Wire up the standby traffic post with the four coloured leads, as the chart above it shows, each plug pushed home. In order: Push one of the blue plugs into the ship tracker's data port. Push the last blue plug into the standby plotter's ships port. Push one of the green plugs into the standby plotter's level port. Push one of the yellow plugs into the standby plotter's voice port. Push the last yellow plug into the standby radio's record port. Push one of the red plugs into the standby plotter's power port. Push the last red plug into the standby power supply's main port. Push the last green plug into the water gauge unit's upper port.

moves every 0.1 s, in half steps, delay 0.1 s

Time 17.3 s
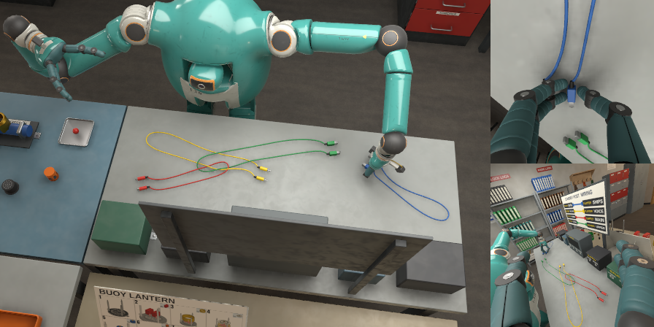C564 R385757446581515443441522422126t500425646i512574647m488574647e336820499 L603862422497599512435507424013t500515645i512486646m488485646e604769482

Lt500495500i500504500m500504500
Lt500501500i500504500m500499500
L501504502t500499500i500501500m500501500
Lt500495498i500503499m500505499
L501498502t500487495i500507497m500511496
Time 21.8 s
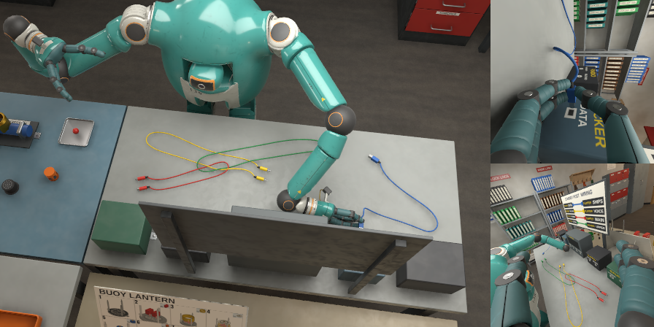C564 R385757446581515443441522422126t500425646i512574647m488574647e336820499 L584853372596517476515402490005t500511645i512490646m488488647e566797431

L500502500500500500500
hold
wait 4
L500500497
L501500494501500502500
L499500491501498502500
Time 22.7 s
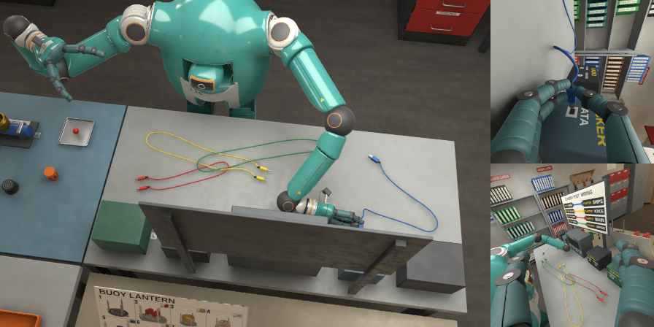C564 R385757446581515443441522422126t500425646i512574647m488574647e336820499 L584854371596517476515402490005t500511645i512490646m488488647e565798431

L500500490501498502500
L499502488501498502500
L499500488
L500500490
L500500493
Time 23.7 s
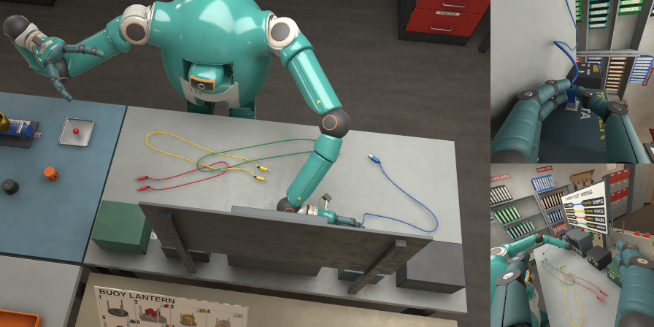C564 R385757446581515443441522422126t500425646i512574647m488574647e336820499 L584854366596519478517402489005t500511645i512490646m488488647e562799429

L498500487498504501500
L498500484497506500500
L498500484e494494495
L497500482498506501500e494494495
L495500479498508501500
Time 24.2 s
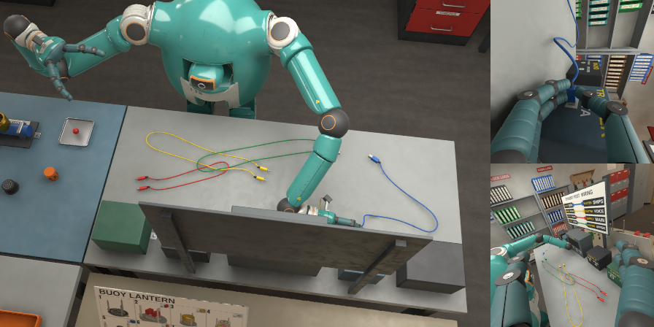C564 R385757446581515443441522422126t500425646i512574647m488574647e336820499 L584854365595519476517402490005t500511645i512489646m488488647e561799429

L495498479498508501500
L497500482
L496500481498506501500
hold
hold
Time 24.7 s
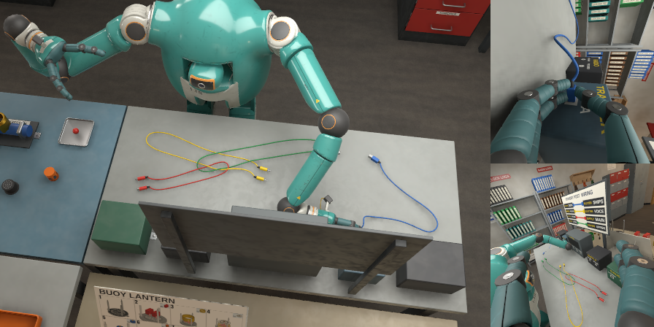C564 R385757446581515443441521422126t500425646i512574647m488574647e336820499 L583854364594519473516402489005t500511644i512490646m488487647e561798429

L498500487
L500500493t500480490i500516493
L500500497t500486493i500511495m500513494
L500500497t500498498i500501499m500503498
L500500497t500506501i500494501m500497500
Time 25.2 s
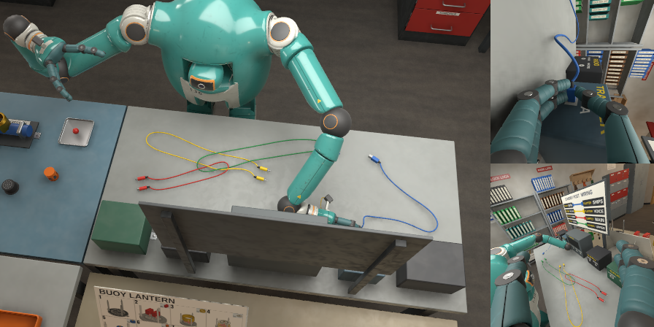C564 R385757446581515443441522422126t500425646i512574647m488574647e336820499 L583854364594519472517402489006t500511645i512490646m488487647e562798429

Lt500507501i500493501m500496500
Lt500507501i500493501m500496500
Lt500504501i500496501m500498500
L494498502t500501500i500499500
L489498505i500501500
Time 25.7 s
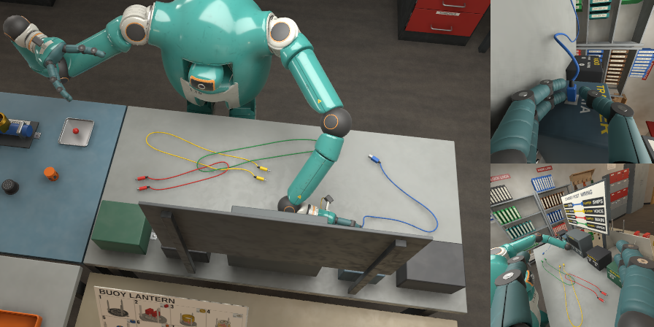C564 R385757446581515443441522422126t500425646i512574647m488574647e336820499 L583854364594519471517402490019t500519646i512482647m488483647e563798429

L482492513498498501500t500499500
L482484520494498505500t500501500i500499500m500499500
L492472530482494513500
L505468538471490521500
L514470539458484530500
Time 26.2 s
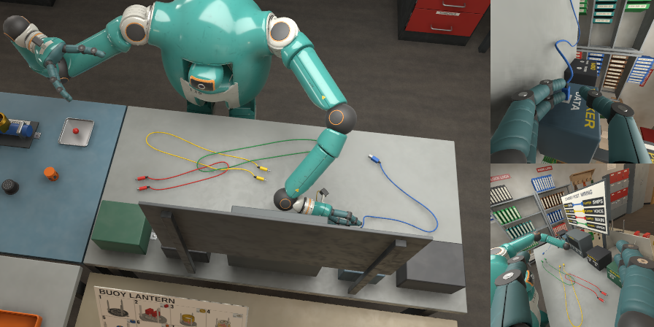C564 R385757446581515443441522422126t500425646i512574647m488574647e336820499 L580849369593523472524403500020t500519646i512482647m488482647e566794431

L517478537450480536500
L517488534448478537500
L518496532448474537500e545484534
L518500532448470537500
L518500532451468538500
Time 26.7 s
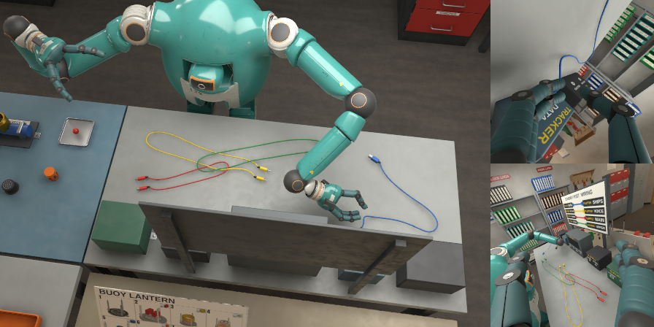C564 R385757446581515443441522422126t500425646i512574647m488574647e336820499 L585846380587543476549432555021t500520646i512481647m488482647e582788442

L518502532453466537500
L518502532451464535500
L518502532451462535500
L518502532454460536500
L518502532455460533500
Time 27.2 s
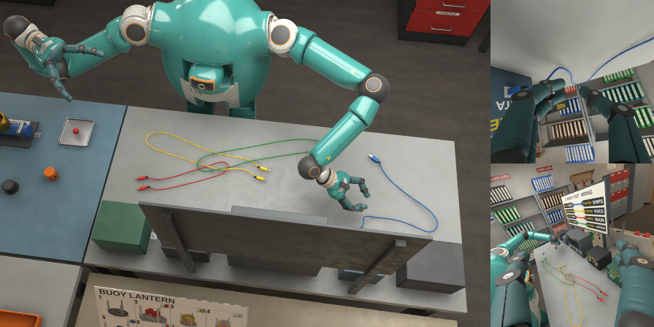C564 R385757446581515443441522422126t500425646i512574647m488574647e336820499 L589847388577560479541478588021t500520646i512481647m488482647e590786451

L518502532453458531500
L518502532455456530500
L517502530458460528500
L511502519473476517500
hold
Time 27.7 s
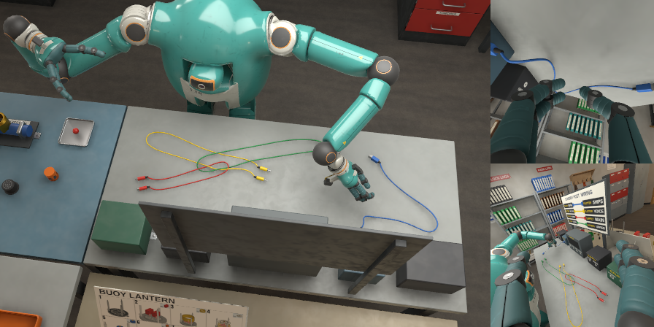C564 R385757446581515443441522422126t500425646i512574647m488574647e336820499 L594848397567571479505524597021t500520646i512481647m488482647e598781463

L500502500500498500500
hold
hold
L508500514482480513500
L515502528463460524500
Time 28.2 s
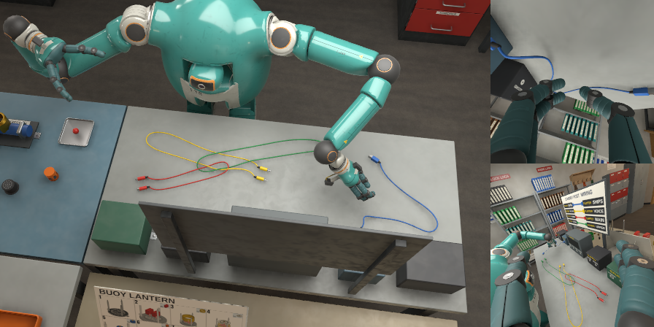C564 R385757445581515443441522422126t500425646i512574647m488574647e336820499 L594848398565573479496531595021t500520646i512481647m488482647e599780466

L519502533459452529500
L518504532462450530500
L518502532465448530500
L518502532466446532500
L518502532471444531500
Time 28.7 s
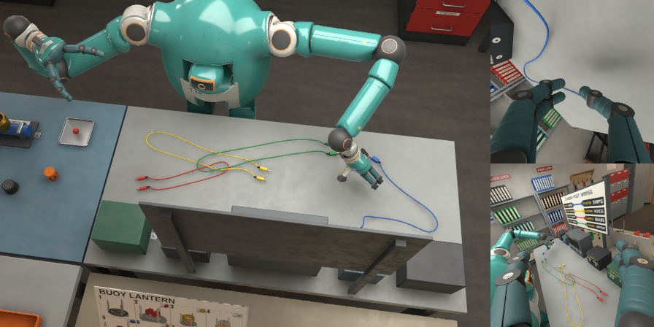C564 R385757445581515443441522422126t500425646i512574647m488574647e336820499 L599849406555581480449552569021t500520646i512481647m488482647e603773475

L518504532473444532500
L518504532478442531500
L518502532481440531500
L519502530485438531500
L519502530491438531500
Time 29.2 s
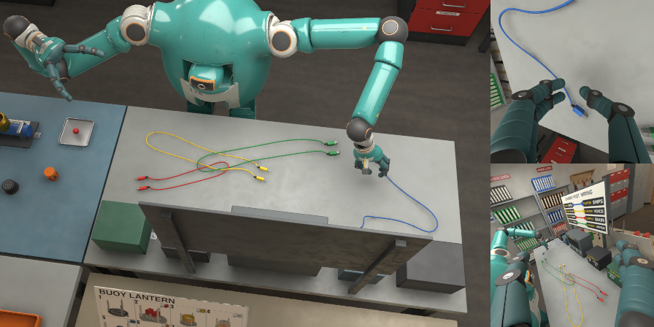C564 R385757446581515443441522422126t500425646i512574647m488574647e336820499 L603850415539591486410541516021t500520646i512481647m488482647e603764485

L520504528495438531500
L520504528498438528500
L519504530503438528500
L519504530504438526500
L518508529508438524500
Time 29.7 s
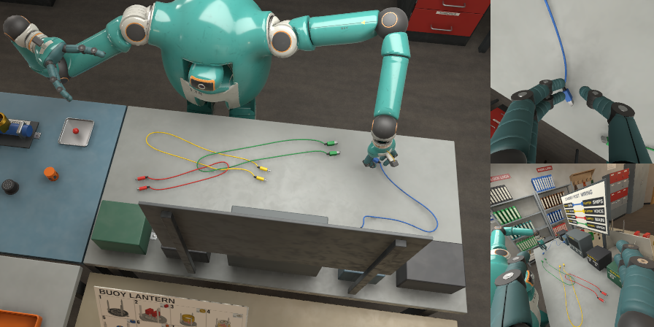C564 R385757446581515443441522422126t500425646i512574647m488574647e336820499 L608851424516599501410515459021t500520646i512481647m488482647e602760490

L517514527510442520500
L514520519509454516500
L509522513507468513500
L503520508505484506500
L502514503501494502500
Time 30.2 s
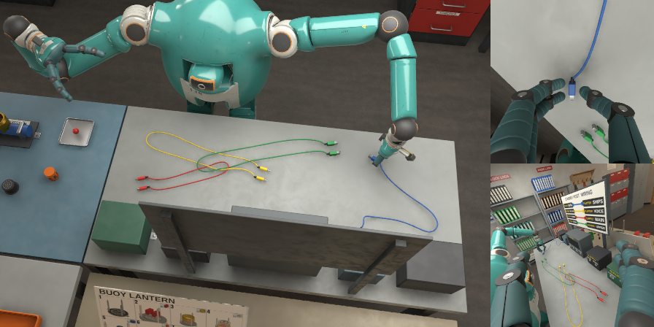C564 R385757446581515443441522422126t500425646i512574647m488574647e336820499 L611856429497599511435506425021t500520646i512481647m488482647e603762488

hold
L500502500
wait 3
L498502501
L497504502
L495506504502500499500
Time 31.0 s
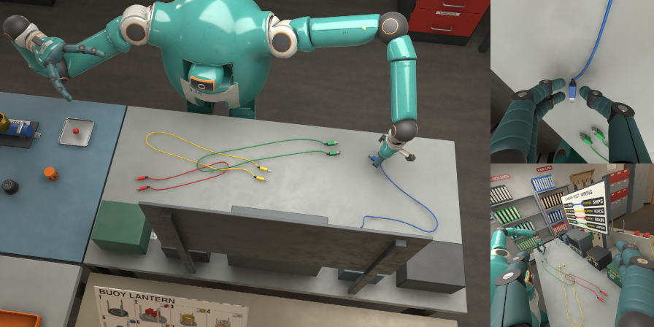C564 R385757446581515443441522422126t500425646i512574647m488574647e336820499 L611857430497599511435506424021t500520646i512481647m488482647e603762488

L495508504
L494510502
L497510502
L498508501
L498510501
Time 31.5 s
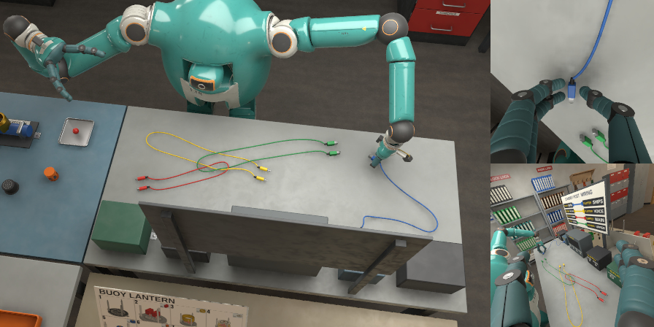C564 R385757446581515443441522422126t500425646i512574647m488574647e336820499 L610860430497599511435507424021t500520646i512481647m488482647e603763487

L500510500
L500508500
L500508500
L500508500
L500500500
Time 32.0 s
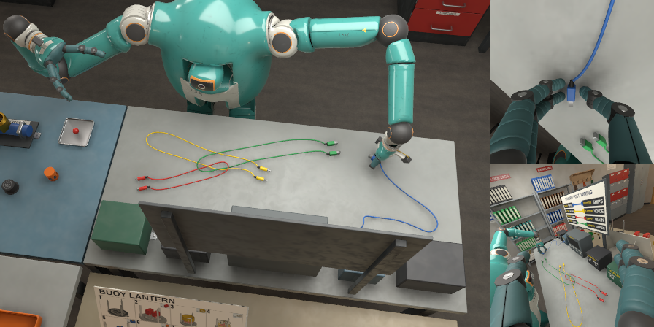C564 R385757446581515443441522422126t500425646i512574647m488574647e336820499 L610862430497599511435507424020t500519645i512481647m488482647e603764487

hold
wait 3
Lt500501501
Lt500496501i500506500m500506500
L500502500t500495500
Lt500494500i500506500m500506500
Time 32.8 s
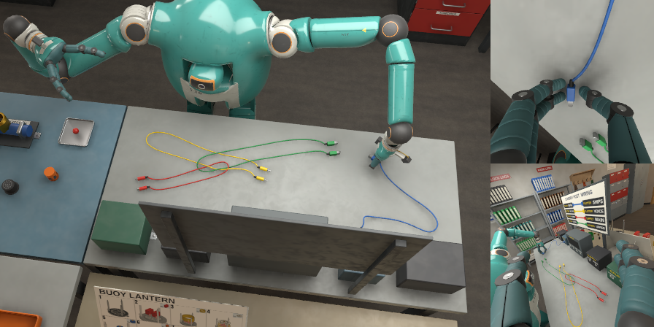C564 R385757446581515443441522422126t500425646i512574647m488574647e336820499 L609862430497599511435507424017t500518646i512483647m488484647e603764487

L501504502502500499500t500494499i500506499m500506499
Lt500494500i500506500m500506500
Lt500499500i500506500m500501500
Lt500496499i500502499m500503499
Lt500493497i500504497m500506497
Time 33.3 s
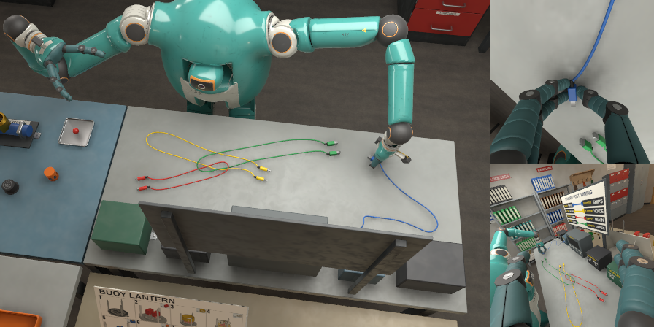C564 R385757446581515443441522422126t500425646i512574647m488574647e336820499 L610862430498599511435507424009t500514646i512489648m488488648e603764487

Lt500490495i500506496m500508496
L501502502t500487494i500508496m500510496
L501496502t500481491i500515494m500515493
L500486500500502500500t500478489i500517493m500518492
L494472495499510498500
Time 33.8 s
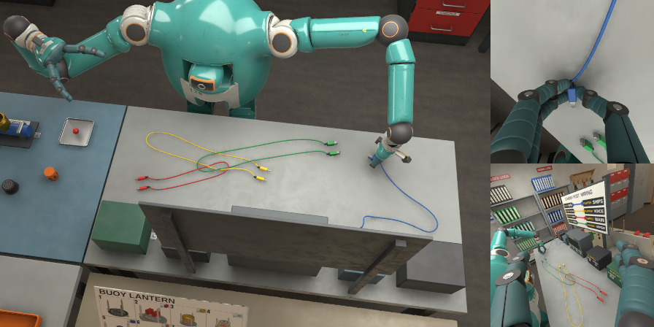C564 R385757446581515443441522422126t500425646i512574647m488574647e336820499 L610861431498599512435507425006t500512645i512490646m488489647e603763487

L486464491498522494500
L476464483499540491500i500517492
L469468478499556488500
L464478474499564486500
L461488474501568484500
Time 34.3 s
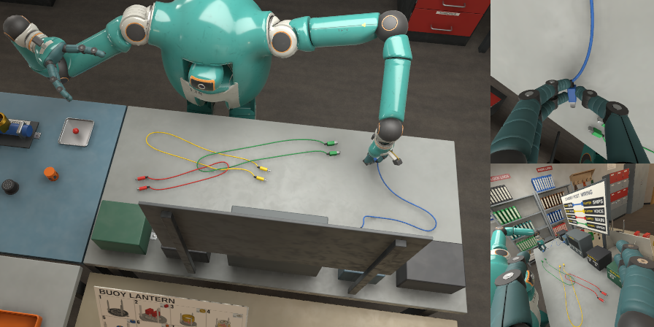C564 R385757446581515443441522422126t500425646i512574647m488574647e336820499 L604852426509599509413512452005t500512645i512490646m488489647e603761488

L460494472503568483500
L462496471507568483500
L463496473509568481500
L461498474513566481500
L461498474515564479500
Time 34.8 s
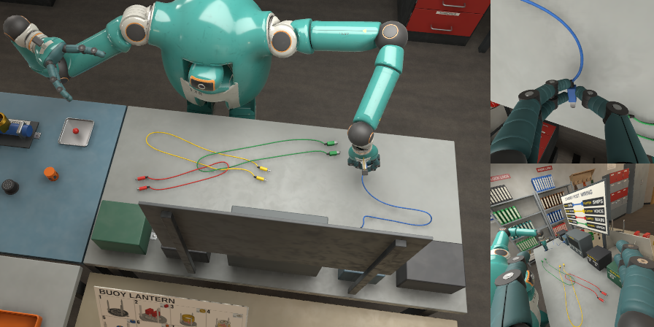C564 R385757446581515443441522422126t500425646i512574647m488574647e336820499 L593850418532595502407531522005t500512645i512490646m488489647e603768481

L463498473516564478500
L463498473521564478500
L461498474522562476500
L461498474527560476500e483538446
L463498473528558475500e476534443
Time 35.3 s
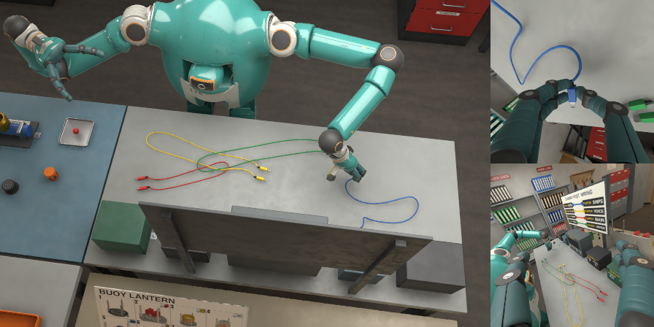C564 R385757446581515443441522422126t500425646i512574647m488574647e336820499 L584849411549587495440537571005t500512645i512490646m488489647e601777471

L462498471530558473500
L463494473532556472500
L462504475537554473500
L463498473537552473500
L463498473541550471500e456502443
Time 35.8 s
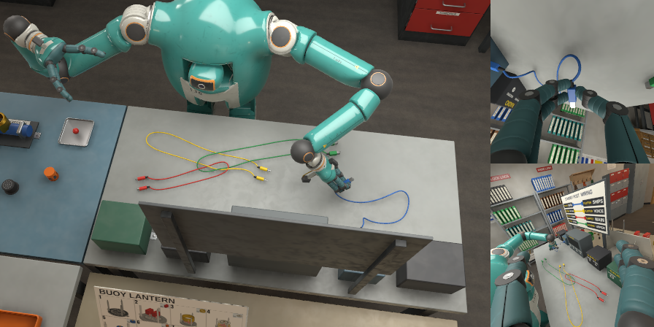C564 R385757446581515443441522422126t500425646i512574647m488574647e336820499 L574848403566574490495517598005t500512645i512490646m488489647e594787455

L461498474542550470500e444480437
L460496472542546470500e438472438
L463498473545544470500e433470442
L464500474548542468500e427468444
L464500474548540468500e419468445
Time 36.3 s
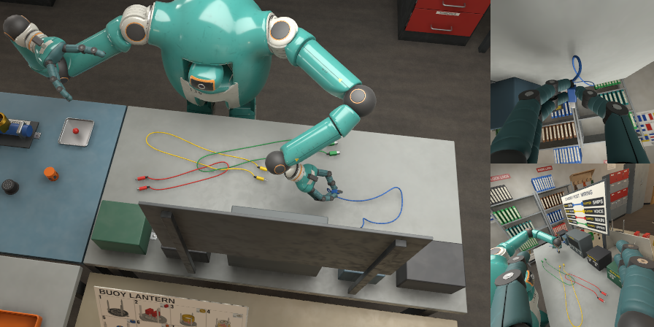C564 R385757446581515443441522422126t500425646i512574647m488574647e336820499 L564847395580558485537471588005t500512645i512490646m488489647e578783439

L463498473551536468500e412464450
L463498473553532467500e403466454
L464500474553530467500e400476461
L466502473554528466500e410496471
L465510471554526466500e419520477
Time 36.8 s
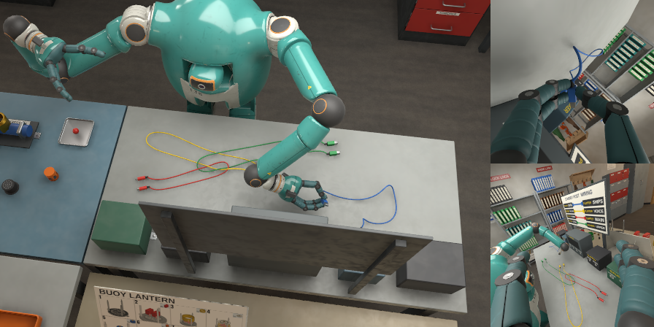C564 R385757446581515443441522422126t500425646i512574647m488574647e336820499 L553846386591536481541419542005t500512645i512490646m488489647e548775424

L464518474555524467500e424534481
L468528476554520469500
L470528475548516470500
L478526476535512477500
L484520477522508486500
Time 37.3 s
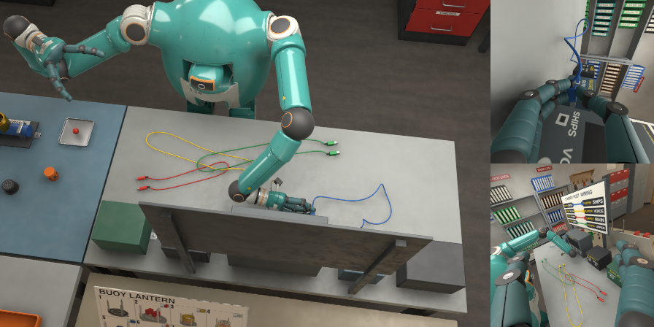C564 R385757445581515443441522422126t500425646i512574647m488574647e336820499 L545852380596520479520402497005t500512645i512490646m488489647e532784420

L493514483511504495500
L496506488
hold
L500502500500500500500
hold
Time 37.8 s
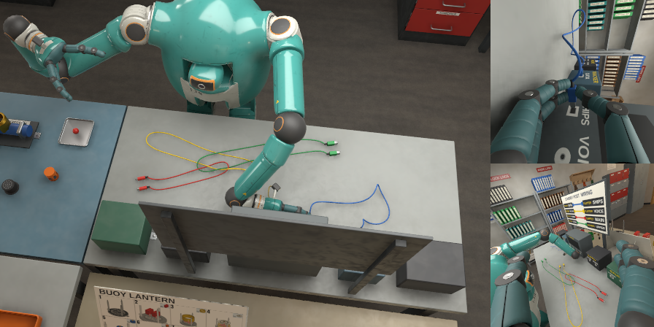C564 R385757446581515443441522422126t500425646i512574647m488574647e336820499 L543854376596518478516402490005t500512645i512490646m488489647e527789420

hold
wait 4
L499500496
L501500492500498500500
L500500490
L500500490500498500500
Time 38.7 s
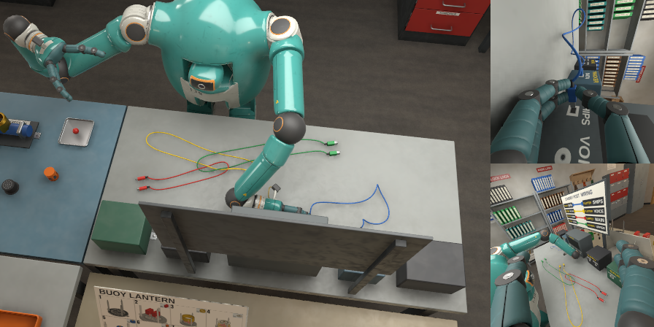C564 R385757446581515443441522422126t500425646i512574647m488574647e336820499 L543854376596517479516402490005t500512645i512490646m488489647e527789420

L500500490
L499500491
L497500490
L499500491
L500500493
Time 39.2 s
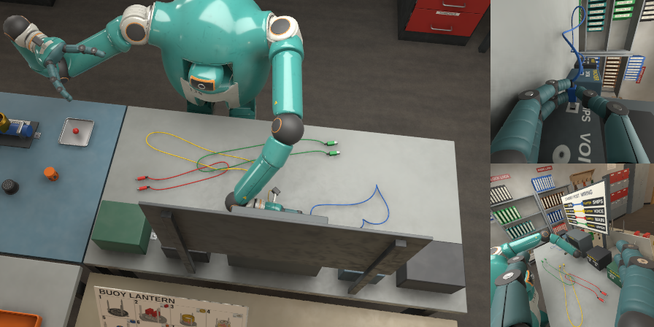C564 R385757446581515443441522422126t500425646i512574647m488574647e336820499 L543854373596518479516402490005t500512645i512490646m488489647e526791420

L499500491
L499498491499502498500
L499498488499506498500
L499498486500506500500
L498498484498506501500
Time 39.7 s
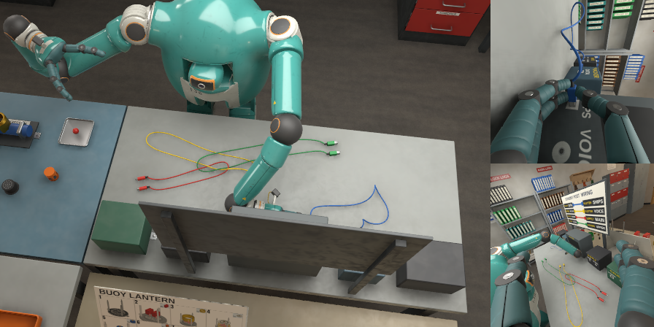C564 R385757446581515443441522422126t500425646i512574647m488574647e336820499 L543854371596517478515402490005t500512645i512490646m488489647e525792421

L497498485498506501500
L496498484498506501500
L496498481497506500500
L496498481497508500500
L496498481
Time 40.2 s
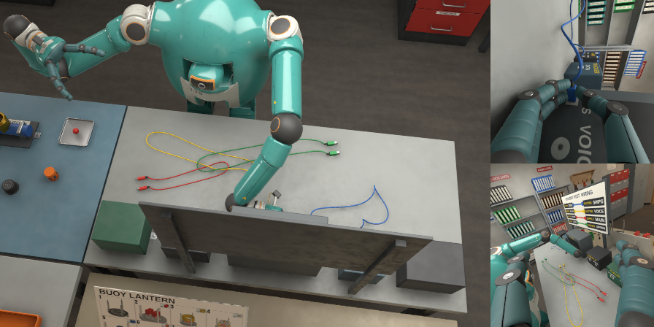C564 R385757446581515443441522422126t500425646i512574647m488574647e336820499 L543854369595517475515402489005t500512645i512490646m488488647e525791421

L498498480497506502500
hold
hold
L498498487
L500498493
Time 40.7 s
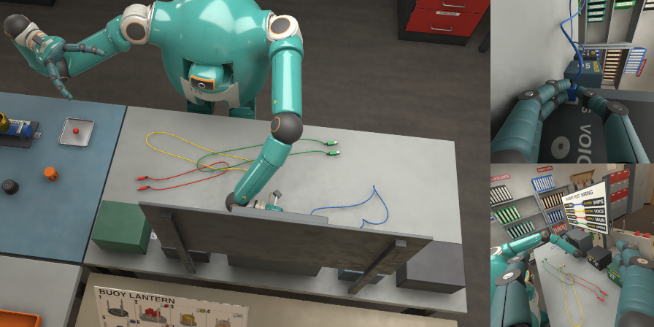C564 R385756446581515443441521422126t500425646i512574647m488574647e336820499 L543854369595517473514402489005t500512645i512490646m488488647e525791421

L499500496t500485493i500511495m500513494
L500500497t500497498i500501499m500503498
Lt500505500i500494500m500496499
Lt500506500i500493500m500495499
Lt500506501i500493501
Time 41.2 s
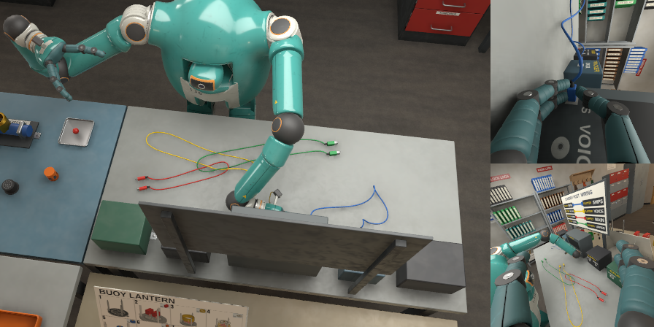C564 R385757446581515443441522422126t500425646i512574647m488574647e336820499 L543854369594517471515402490008t500513645i512488646m488487647e526790420

L497498500
L492498503t500501500i500499500
L487498507
L485492513498500501500i500501500e492484499
L485482523495498506500t500501500i500499500m500498500
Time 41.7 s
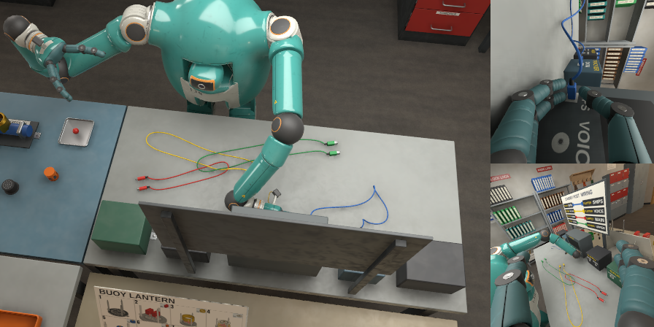C564 R385757446581515443441522422126t500425646i512574647m488574647e336820499 L541853370594517471515402490018t500518645i512483646m488483646e525788420

L498470538484494519500m500499500
L513462552473490532500
L526468560466486542500t500501500
L532480565460480551500
L536492567459474552500
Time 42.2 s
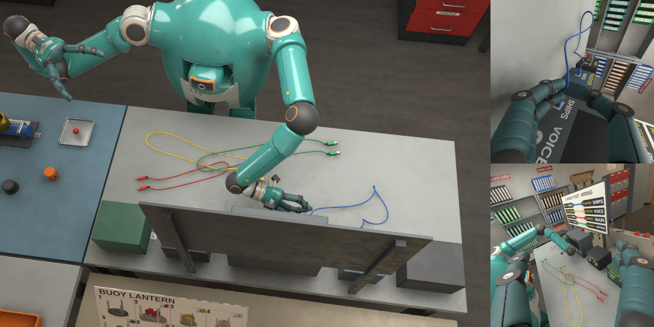C564 R385757446581515443441522422126t500425646i512574647m488574647e336820499 L543846383589536472541410514020t500519645i512482647m488482646e544773423

L536502567461470552500
L535506566461468552500e603474547
L537506565462466550500e600476556
L535504566463462549500
L535504566463460549500
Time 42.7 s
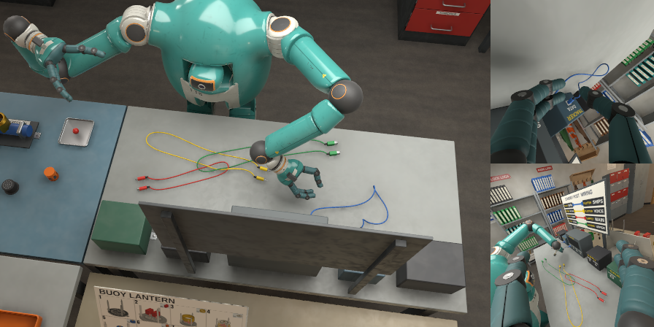C564 R385757446581515443441522422126t500425646i512574647m488574647e336820499 L552847400573564475565447554021t500520645i512482647m488482646e567767433

L537508565468458548500
L537506565473456549500
L537506565481452548500
L537506565485450548500
L536506563492448547500
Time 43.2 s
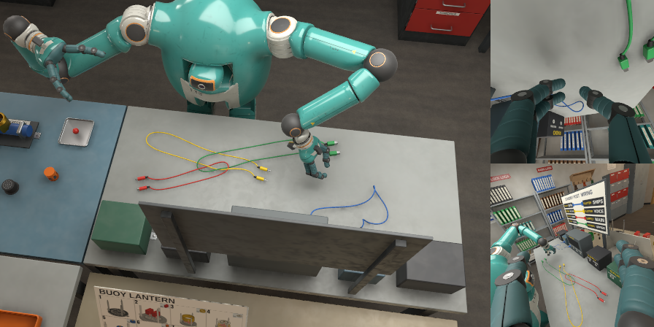C564 R385757446581515443441522422126t500425646i512574647m488574647e336820499 L562850420544587480544499590021t500520645i512482647m488482646e597765467

L536506560497446547500
L533510555500450542500
L530516548503456535500
L522520534503468525500
L512524521502482513500
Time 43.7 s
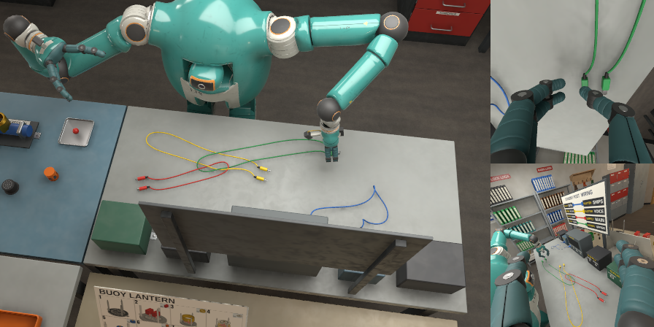C564 R385757446581515443441522422126t500425646i512574647m488574647e336820499 L570853434516598491501509600021t500520645i512482647m488482646e604764492

L505520511502492506500
L502514503
hold
L500502500500500500500
hold
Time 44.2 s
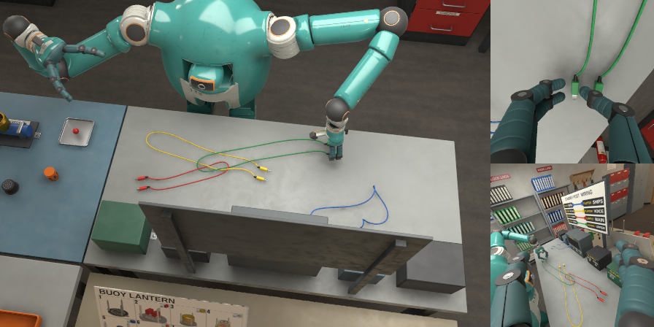C564 R385757446581515443441522422126t500425646i512574647m488574647e336820499 L571857437510599493492508599021t500520645i512482647m488482646e604764495

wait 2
L500502500
L500506503500498500500
L500508503
L498508504502500499500
L501510504503500500500
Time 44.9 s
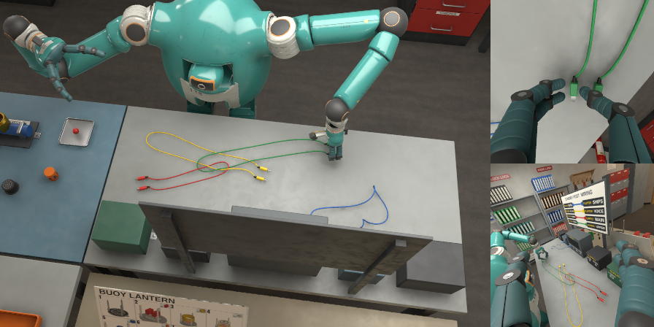C564 R385757446581515443441522422126t500425646i512574647m488574647e336820499 L571859438510599493491508599021t500520645i512482647m488482646e604764495

L500512503
L500510500
L500510500
L500510500
L500508500
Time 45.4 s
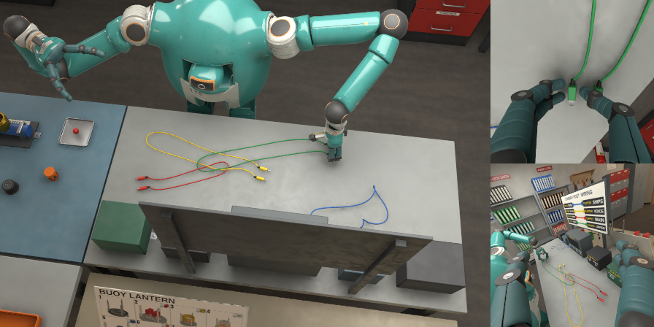C564 R385757446581515443441522422126t500425646i512574647m488574647e336820499 L571862438510599494491507599021t500520645i512482647m488482646e604765493

L500506500
L500500500
Lt500501501
hold
hold
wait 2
